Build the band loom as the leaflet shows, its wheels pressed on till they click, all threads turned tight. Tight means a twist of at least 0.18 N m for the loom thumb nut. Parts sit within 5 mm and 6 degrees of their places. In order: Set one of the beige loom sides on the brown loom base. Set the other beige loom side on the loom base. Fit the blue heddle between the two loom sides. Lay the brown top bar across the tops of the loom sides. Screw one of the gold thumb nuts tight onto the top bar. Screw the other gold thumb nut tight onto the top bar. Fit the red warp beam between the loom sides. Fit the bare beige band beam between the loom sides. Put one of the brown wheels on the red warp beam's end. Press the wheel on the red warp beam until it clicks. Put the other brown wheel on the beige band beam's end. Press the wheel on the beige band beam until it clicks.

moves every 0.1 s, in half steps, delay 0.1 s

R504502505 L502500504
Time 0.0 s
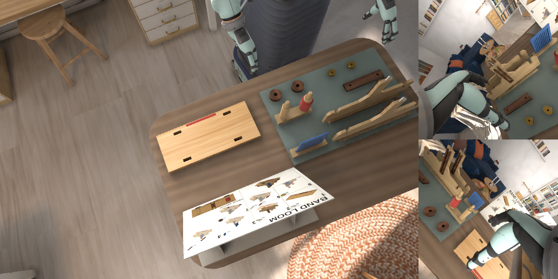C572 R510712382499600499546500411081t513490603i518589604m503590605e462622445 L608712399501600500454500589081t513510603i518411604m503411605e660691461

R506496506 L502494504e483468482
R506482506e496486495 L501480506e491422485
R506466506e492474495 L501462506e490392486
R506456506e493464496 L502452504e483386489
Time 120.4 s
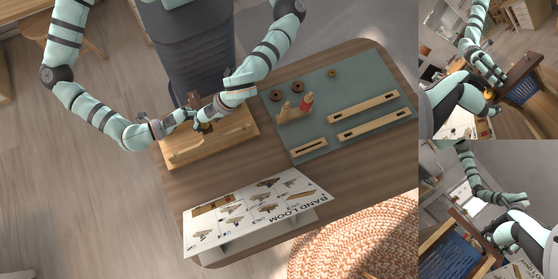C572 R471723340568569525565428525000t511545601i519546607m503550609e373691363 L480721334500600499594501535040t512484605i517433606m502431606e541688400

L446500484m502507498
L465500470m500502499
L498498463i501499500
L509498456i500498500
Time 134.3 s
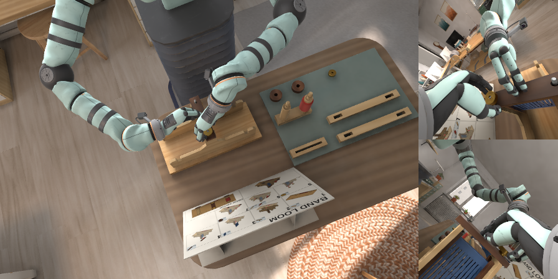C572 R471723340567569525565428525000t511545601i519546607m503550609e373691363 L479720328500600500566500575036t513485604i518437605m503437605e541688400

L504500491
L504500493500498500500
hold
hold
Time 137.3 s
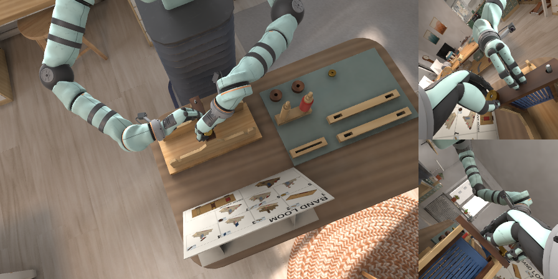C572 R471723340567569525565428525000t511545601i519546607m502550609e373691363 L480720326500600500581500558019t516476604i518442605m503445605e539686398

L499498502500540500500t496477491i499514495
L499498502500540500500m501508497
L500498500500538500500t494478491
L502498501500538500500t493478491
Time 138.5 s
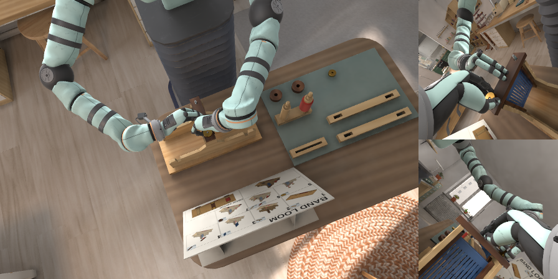C572 R471723339568569525565428525000t511545601i519546606m502550609e373691363 L479720327500600500600500496015t519473604i518446605m503444606e523677392

Lt487481492m501512495
hold
L502498497i499505498
Lt494489496i500503499m501508497
L503498495498500499500t499498500i500501500m500502500
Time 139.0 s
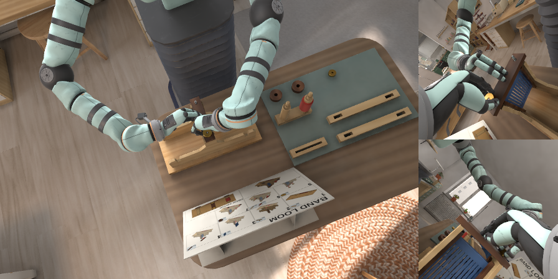C572 R471723339568570524565428525000t510545601i518546606m502550609e373691363 L479720327499600500600501496014t516473604i518448604m502443606e524677392

L503498495497500498500t500501500i500499500m500499500
Lt500501500i500499500m500499500
L505498496500488500500t499502500i500498500m500498500
L505498496502466501500t498502500i500498500m500498500
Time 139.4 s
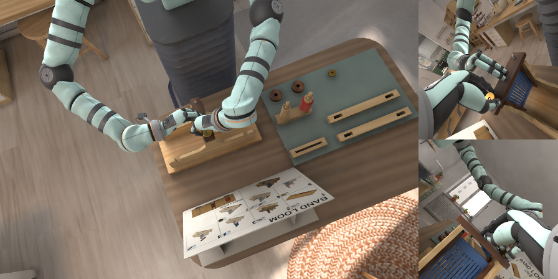C572 R471723339568570524565428525000t511545601i518546606m502550609e373691363 L479720326500600499600500497019t518475604i519446605m502441606e524677392

L506498499502450501500t497509500i499493500m500493499
L504498500500442500500t495513500i499489500m501492499
L503500502500440500500t496511500i498488500m501495499
L502500501500440500500t497506500i499493500
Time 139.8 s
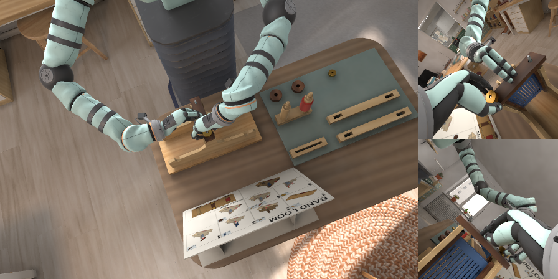C572 R471723339568569525565428525000t511545601i519546606m502550609e373691363 L479720326500600500594500534036t515484605i518436605m503435605e533683395

L502498501500442500500t499501500i500499500
L502498501499444502500i500502500
L502498501499452502500i500503500
L502498501501474503500
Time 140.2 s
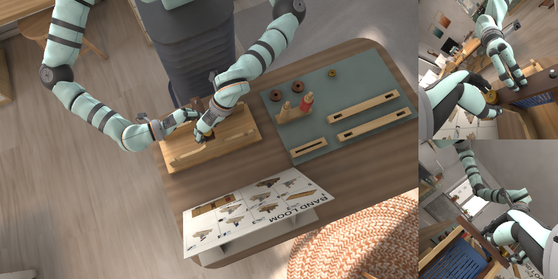C572 R471723339568569525565428525000t511545601i519546606m502550609e373691363 L480720326500600499571500571041t513487604i518433605m503434605e540686399

hold
L501500498500500500500
hold
hold
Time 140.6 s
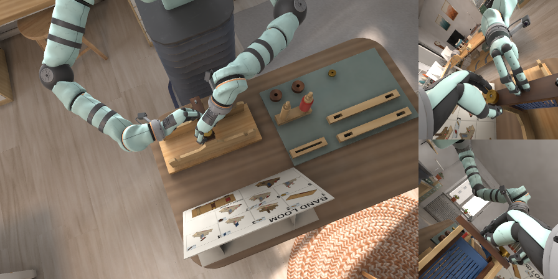C572 R471723339568569525565428525000t511545601i519546606m502550609e373691363 L480720326500600500565501576040t513487605i518435605m503434605e541686399

L501498498
L499498497
hold
hold
Lt499498500i500501500m500501500
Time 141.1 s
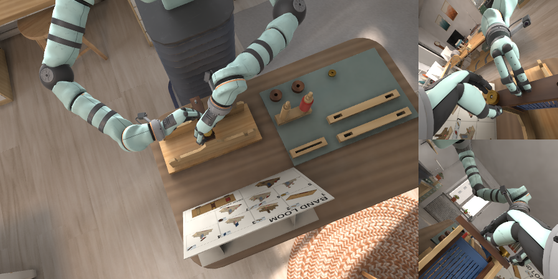C572 R471723339568569525565428525000t511545601i519546606m502550609e373691363 L479720326500600500566501575040t513487605i518435605m503434605e541686399

Lt499495500i500505500m500505500
hold
Lt500495500i500504500m500505500
Lt500496500i500504500m500505500
Lt500496500i500504500m500505500
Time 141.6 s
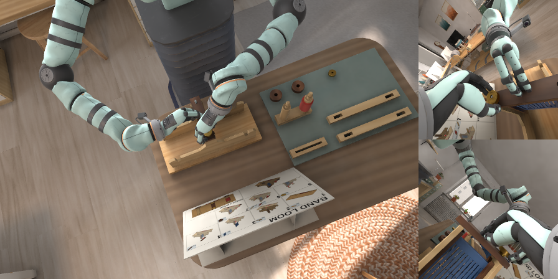C572 R471723339568569525565428525000t511545601i519546606m502550609e373691363 L479720326500600500566501575030t513482605i518439605m503439605e541686399

Lt500496500i500504500m500505500
Lt500496500i500499500m500505500
Lt500495500m500505500
L503498499t500500499m500502500
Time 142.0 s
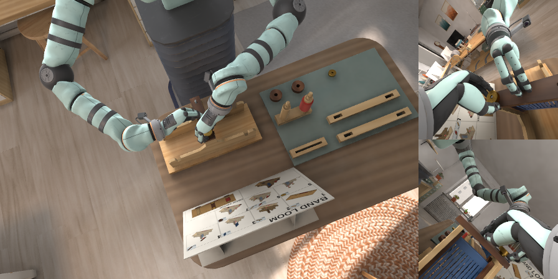C572 R471723339568569525565428525000t511545601i519546606m502550609e373691363 L479720326500600500566501575023t513478605i518441605m503445605e541686399

Lt501492498i500506499m500502499
Lt501484495i500512498m500505498
Lt502476491i500517495m501508496
Lt502478493i499514496m501507497
Lt501484495i499511497m500505498
Lt501482494i499512496m500506498
Lt501484495i500511497m500505498
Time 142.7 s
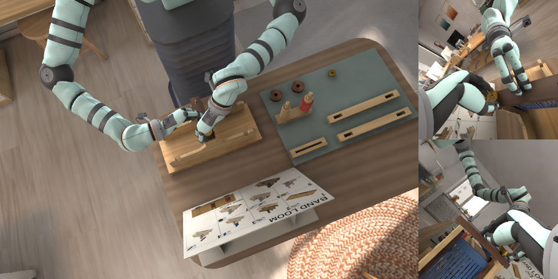C572 R471723339568569525565428525000t511545601i519546606m502550609e373691363 L479720326500600500566501575019t513477604i517443605m503446605e541686399

L500498500500502500500
L500498500500514500500
L500498500500528500500
L500498500500536500500t501481494i499512497
L500498500500538500500t500479493i499514496m500506498
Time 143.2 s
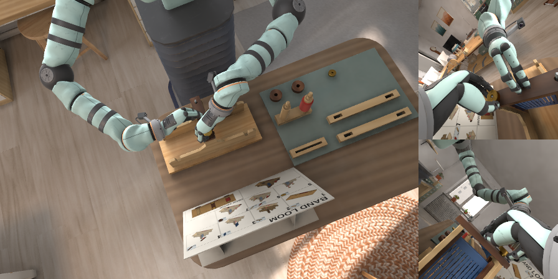C572 R471723339567569525565428525000t511545601i519546606m502550609e373691363 L479720325500600499573500568020t514477604i518442605m503447605e540686399

L500498500500526500500t499477492i499516495
L500498500500510500500
Lt496477492
hold
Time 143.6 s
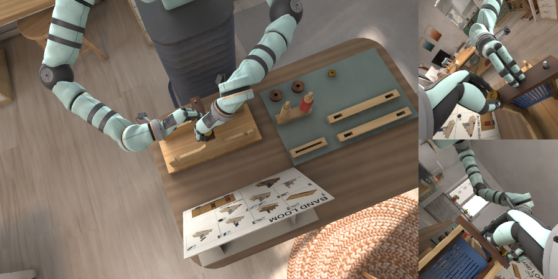C572 R471723339568569525565428525000t511545601i519546606m502550609e373691363 L479720325500600500585500553018t517476604i517442605m502447605e538685397

L500498500500502500500
L502498501500514500500
L502498501500530500500t495478491
L500498500500538500500
L500498500500538500500t493479491i500517494m502506497
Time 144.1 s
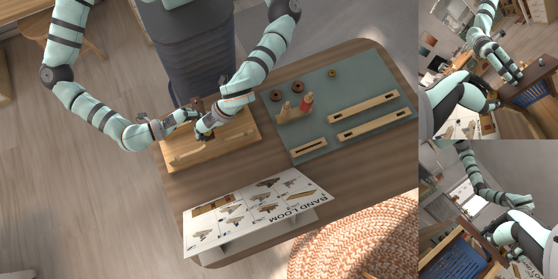C572 R471723339568569525565428525000t511545601i519546606m502550609e373691363 L479720325500600500590500543018t518475604i517442605m502447605e536684397

L499498502500526500500
hold
hold
L500496504500518500500
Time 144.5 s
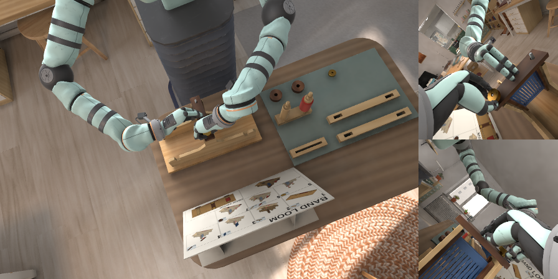C572 R471723340568569525565428525000t511545601i519546606m503550609e373691363 L479720325500600499596500527017t512475604i517442605m503449604e532682395

L500496504500536500500t498480493i500518495m501503499
L500498504501540498500i500520494m501504499
L501496503501536498500t505484495
L501496506500524500500t508482494i500518495m500504499
